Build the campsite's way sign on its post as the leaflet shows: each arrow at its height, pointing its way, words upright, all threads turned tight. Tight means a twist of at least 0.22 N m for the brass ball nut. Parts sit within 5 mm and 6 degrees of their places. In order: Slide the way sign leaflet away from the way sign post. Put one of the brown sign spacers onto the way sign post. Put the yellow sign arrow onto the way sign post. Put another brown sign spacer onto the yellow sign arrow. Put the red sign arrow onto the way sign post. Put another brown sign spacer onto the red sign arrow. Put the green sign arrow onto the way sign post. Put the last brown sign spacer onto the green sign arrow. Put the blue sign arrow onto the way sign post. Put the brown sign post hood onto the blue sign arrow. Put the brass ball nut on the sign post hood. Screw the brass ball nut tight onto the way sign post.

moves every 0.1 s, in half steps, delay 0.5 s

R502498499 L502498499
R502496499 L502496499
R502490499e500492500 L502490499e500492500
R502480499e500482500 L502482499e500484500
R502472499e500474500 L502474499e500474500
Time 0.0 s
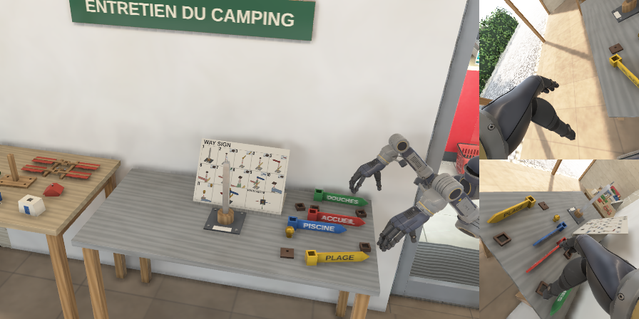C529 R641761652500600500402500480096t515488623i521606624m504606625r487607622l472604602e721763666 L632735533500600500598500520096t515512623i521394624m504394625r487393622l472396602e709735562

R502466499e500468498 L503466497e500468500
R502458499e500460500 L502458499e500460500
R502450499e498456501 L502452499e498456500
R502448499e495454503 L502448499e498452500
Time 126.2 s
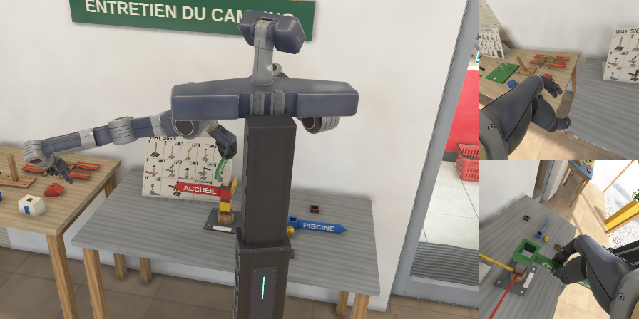C529 R490713632498599513597505478003t516535624i524553626m507553625r490543556l478542551e532641651 L340732615538590520547500412056t515488625i524418625m506417625r490460566l479460559e402676603

R502518500e493508496
R504520501
R503520503
R503524503
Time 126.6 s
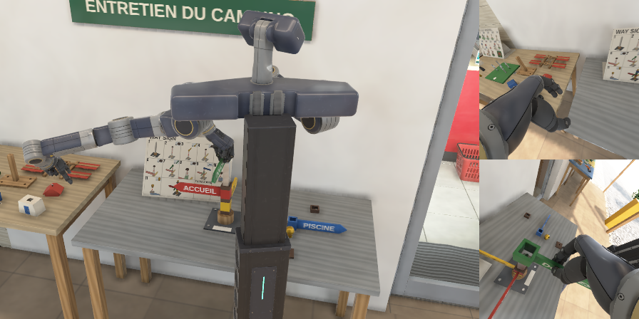C529 R488718632498599513597505478003t516535624i524553626m507553625r490543556l478542551e530643650 L340732615538590520547500412056t515488625i524418625m506417625r490460566l479460559e402676603

R504530501
R504532501
R503530503
R503520505
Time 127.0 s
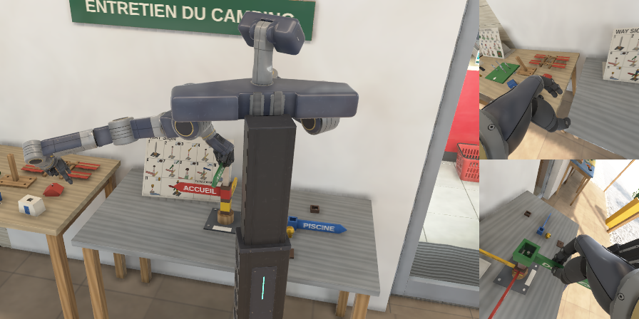C529 R488723632497599513597505478003t516535624i524553626m507553625r490543556l478542551e529645650 L340732615538590520547500412056t515488625i524418625m506417625r490460566l479460559e402677603

hold
Ri498490496m499493497
hold
R503502505
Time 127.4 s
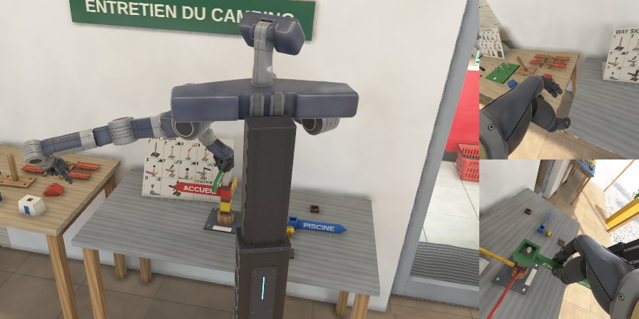C529 R488729632497599513597505478003t515535624i524553626m507553625r490543556l478542551e529649650 L340731614538590520547500412056t515488625i524418625m506417625r490460566l479460559e402676604

R503512505
R503528503502500499500e491514494
R503544503e486520488
R503554505502500500500e490530491
R503554505e488530489
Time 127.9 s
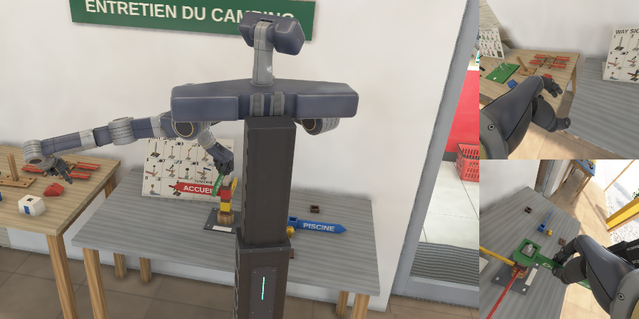C529 R488731632497599513597505478003t515535624i524552626m507553625r490543556l478542551e528651650 L340732614538590520547500412056t515488625i524418625m506417625r490460566l479460559e402676604

R503548503
R504530501504500501500t504515495
R502520499
R502508500504500499500
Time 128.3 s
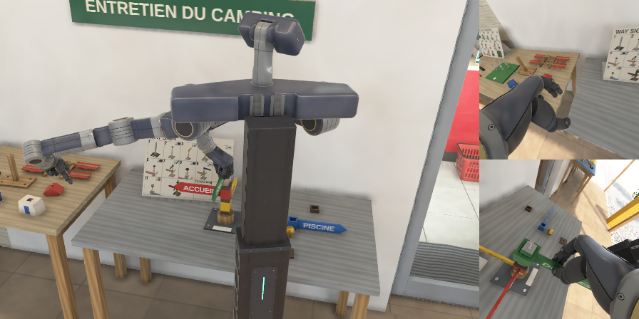C529 R488737632498599513598505478003t515535624i524552626m507553626r490543556l478542551e527654649 L340732615538590520547499412056t515488625i524418625m506417625r490460566l479460559e402676603

R502502500
R502498500502500500500
hold
R503500503t503511497i498492497m499495497
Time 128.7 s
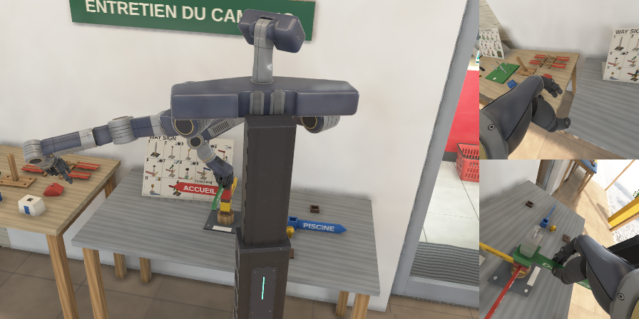C529 R488747632498599514598505479003t515535624i524552626m507553626r490543556l478542551e525659647 L340732615538590520547500412056t515488625i524418625m506417625r490460566l479460559e402675603

Rt501504499i499497499m500498499
R502502500t500499500i500501500m500501500
R502500500t500498500i500503500m500502500
R502498500t500497500i500504500m500504500
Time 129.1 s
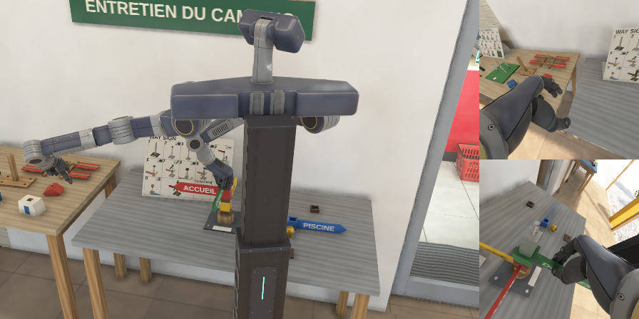C529 R488748632498599515598505479003t516535624i524552626m507553626r490543556l478542551e524660646 L340732615538590520547500412056t515488625i524418625m506417625r490460566l479460559e402676603

R502496500t500496500i500504500m500504500
R502492499t500489500i500516500m500514500r500498504l501498503
R506478491t500482500i500522500m500520500l500499503
R512460486t500476500i500526499m500524500r500498507l501498505
R519438482500502500500t500473500i499526499m500525500r500500504l500499503e511460513
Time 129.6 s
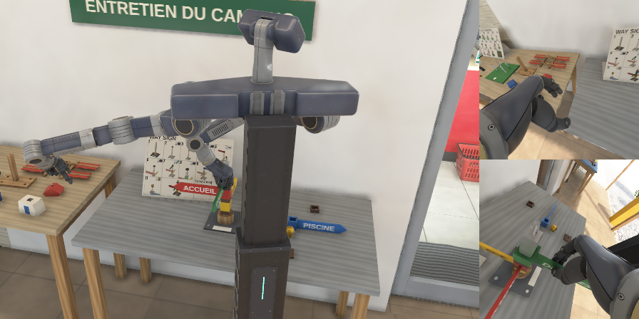C529 R488748632498599516598505479007t515533624i524554626m507554626r490543556l478542551e524660646 L340732615538590520547500412056t515488625i524418625m506417625r490460566l479460559e402675603

R528426478500508500500t500482500i499518499m500519500r500500503e520450519
R542440479500520500500t500493500r500500502l500500502
R555464484500532498500r500500502
R564482489500542498500t500501500r500500502
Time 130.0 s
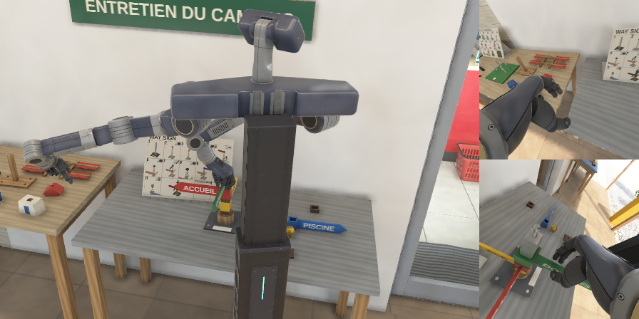C529 R488746632498599516598505479030t515523625i524568626m507567626r490542558l478541553e525659647 L340732615538590520547500412056t515488625i524418625m506417625r490460566l479460559e402675603

R571494488500548498500r500500502l500500502e567500530
R577496490500554498500e579496531
R582498491501560496500r500499501e592494528 Le499494496
R585502496499566496500l501499501e609500524
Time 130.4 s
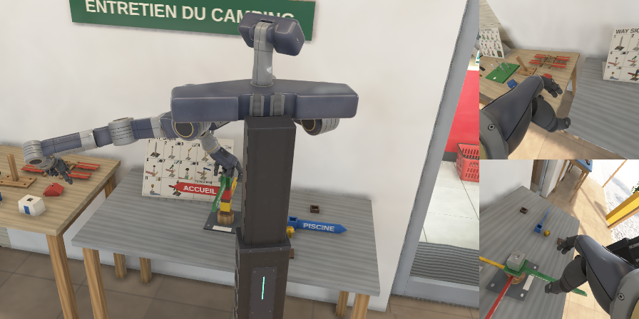C529 R494733628499599516596506472080t515498625i524594625m507593626r490541563l478540556e531651651 L340732614538590520547500412056t515488625i524418625m506417625r490460566l479460559e402677604

R582506503499570498500e619500516 Le498498500
R573514513501572496500e620502506
R565522522501574496500e614510496
R558526526499574496500e610508487
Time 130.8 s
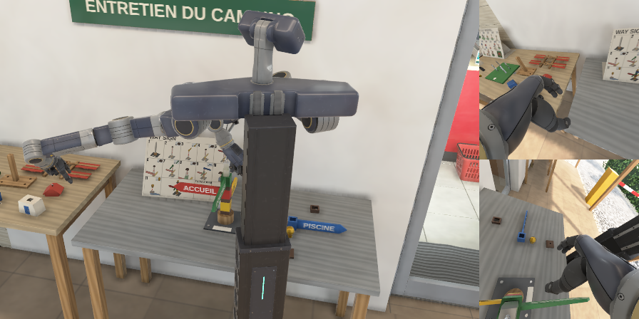C529 R509730626506599516580505440080t515499625i523594625m507594626r490541565l478540559e546649658 L340731615538590520547500412056t515488625i524418625m506417625r490460566l479460559e401676603

R554528531499574496500e600512479
R552530533499572496500e602512471
R554530533499572498500e600514462
R554530533499572498500e593514456
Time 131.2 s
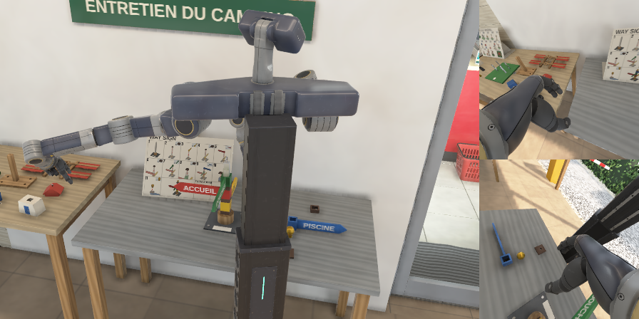C529 R526732627515598511539504408080t515499625i523594625m507594626r490540566l479539560e571649662 L340732615538590520547500412056t515488625i524418625m506417625r490460566l479460559e401675603

R554530533497574497500e583516452
R554530533497574497500e579516447
R554530533499572498500e574516442
R554530533498572500500e568514438
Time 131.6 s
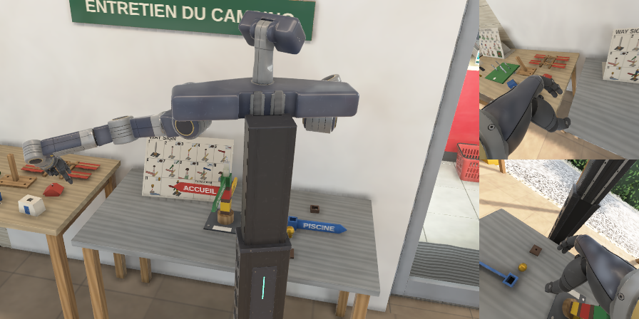C529 R538738634522598499484503401080t515499625i523594625m507594626r490540566l479539560e594652657 L340732615538590520547500412056t515488625i524418625m506417625r490460566l479460559e401675603

R556532534496572499500e560518436
R556530532496572499500e555522433
R556530532496572499500e554530422
R556532532498574501500e547542417
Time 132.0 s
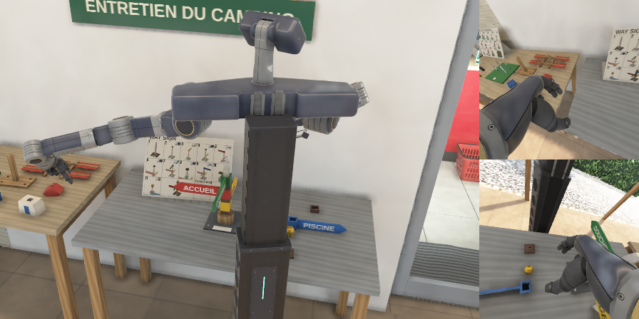C529 R550745641520597485434502425080t515499625i523594625m507594626r490540566l479539560e614655647 L340732615538590520547500412056t515488625i524418625m506417625r490460566l479460559e401676603

R556530532498574501500
R557530530498572501500
R557532530498572501500
R559536530498572501500e514542423
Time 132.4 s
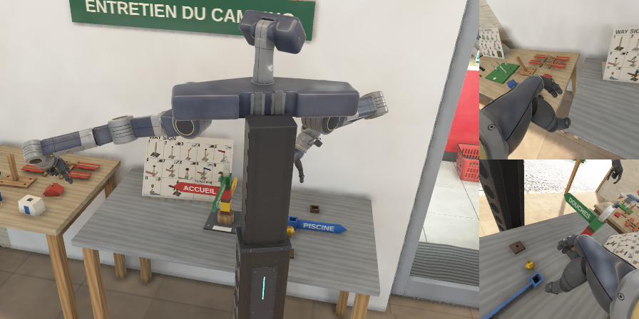C529 R561752648509596474404501471080t515499625i523594625m507594626r490540566l479539560e628659633 L340732615538590520547500412056t515488625i524418625m506417625r490460566l479460559e401675603

R562540531497572503500e507544430
R564544532497574503500e501536443
R566548532498574501500e496536448
R568552533500572502500e490542454
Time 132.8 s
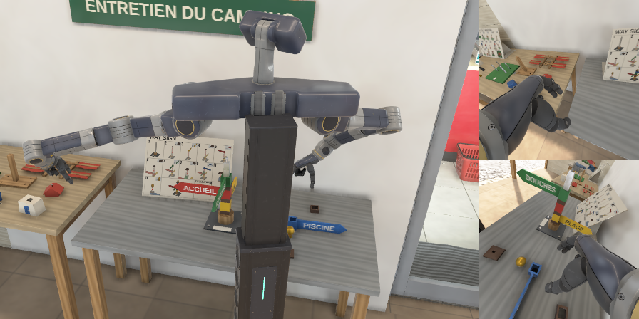C529 R572759655492595471403500526080t515499625i523594625m507594626r490540566l479539560e637666615 L340731615538590520547500412056t515488625i524418625m506417625r490460566l479460559e401675603

R566554532499572504500e488540466
R559554529499568504500e485538478
R547552526500560502500
R527550517502546500500
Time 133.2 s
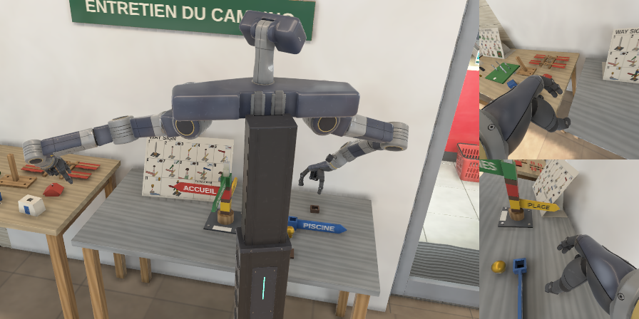C529 R585767663475594477432500573080t515499625i523594625m507594626r490540566l479539560e639675600 L340731615538590520547500412056t515488625i524418625m506417625r490460566l479460559e401675603

R508544508502534500500
R499532504500522500500
R496520501500512498500
hold
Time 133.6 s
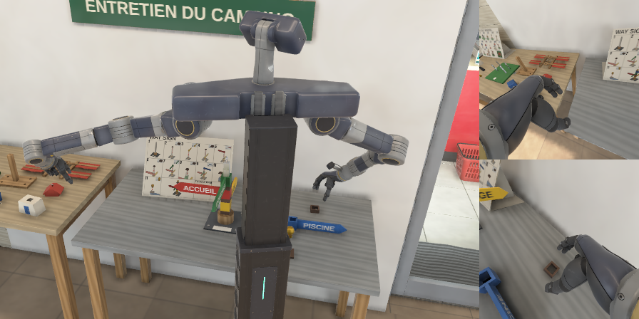C529 R598779671464593492480500598080t515499625i523594625m507594626r490540566l479539560e637683592 L340731615538590520547500412056t515488625i524418625m506417625r490460566l479460559e401675603

R500502498
R500500498500500500500
hold
hold
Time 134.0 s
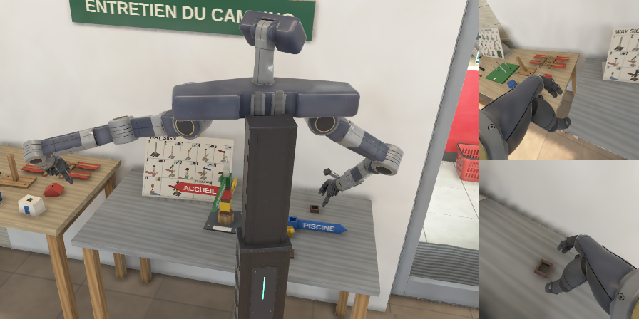C529 R601789674462592503507500600080t515499625i523594625m507594626r490540566l479539560e632691590 L340731615538590520547500412056t515488625i524418625m506417625r490460566l479460559e401675603

hold
hold
hold
R500500500
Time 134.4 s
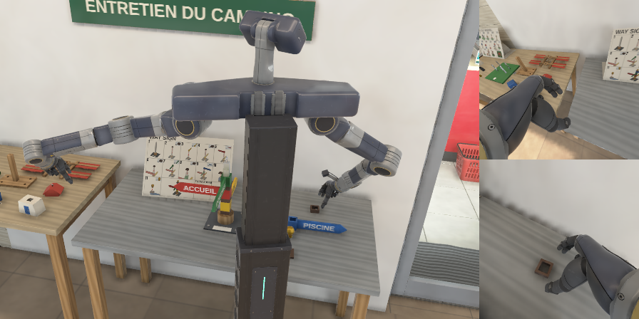C529 R601790674463593504510500600080t515499625i523594625m507594626r490540566l479539560e632692590 L340731615538590520547500412056t515488625i524418625m506417625r490460566l479460559e401675603

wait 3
R492518498t500503500i500494500m500496500
R486538499
R482548500t500503500i500494500m500495500
R484546500t500503499i500494500m500495499
R486534499i500494500m500495499
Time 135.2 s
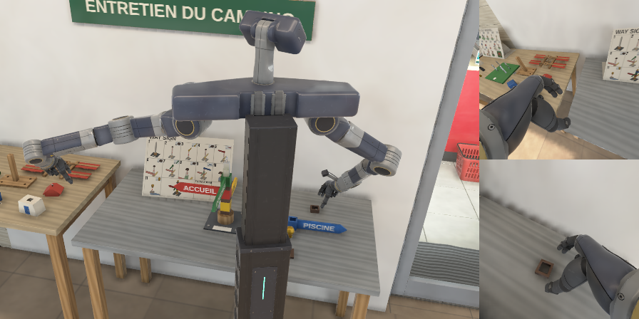C529 R601790675463593504510500600080t515499625i523594625m507594626r490540566l479539560e632692590 L340731615538590520547500412056t515488625i524418625m506417625r490460566l479460559e401675603

R492520498t500503500i500494500m500495500
R498508500t500506500i500495500m500495500
Rt500506500i500495500m500495500
Rt500505500i500495500m500495500
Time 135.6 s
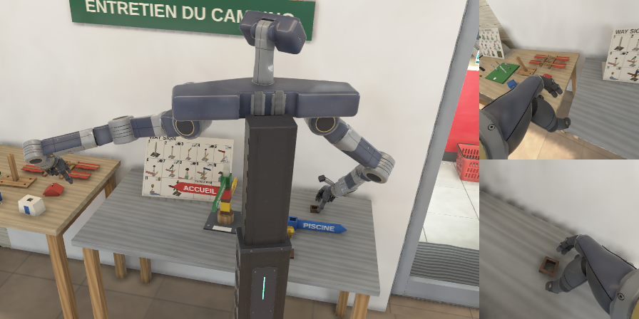C529 R597798675462593504509500600071t515502625i523588625m507589626r490540566l479539560e627699590 L340731615538590520547500412056t515488625i524418625m506417625r490460566l479460559e401675603

Rt500505500i500495500m500495500
Rt500505500i500495500m500495500
Rt500505500i500495500m500495500
Rt500505500i500495500m500495500
